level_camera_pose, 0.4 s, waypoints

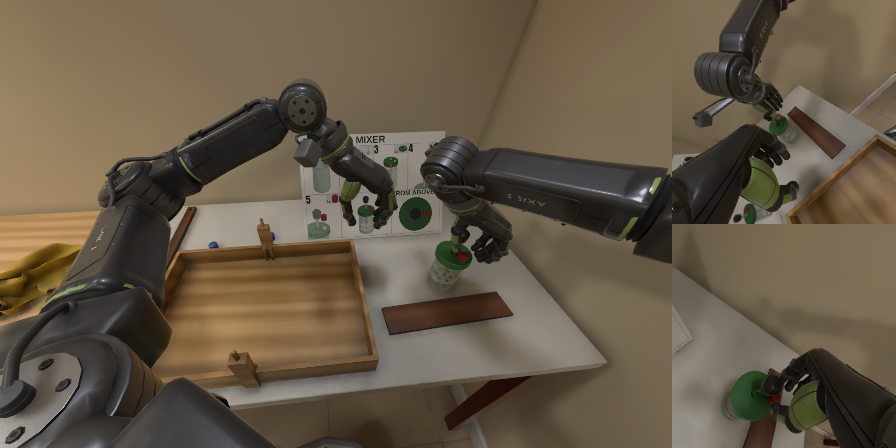R 272 369 348, -1 100 -1, 100 1 3, 25, tips 15 27 124, 21 67 126, 4 66 126, -13 61 121, -27 64 109. L 55 298 353, -1 100 -1, -100 -1 5, 32, tips 15 -23 124, 21 -70 125, 4 -70 125, -12 -71 122, -28 -73 109. Base. Head 28 41. Camera 524, 0 66 75, 100 0 0
R568592337499600499600501503025t500500500i500500500m500500500r500500500l500500500 L514575338499600499400499505032t500500500i500500500m500500500r500500500l500500500 B500500500 E500500

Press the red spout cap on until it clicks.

R572592338500600500597500523023t499501500r500505501l500504500 L514575338500600499400501505032 B499500500 E499500
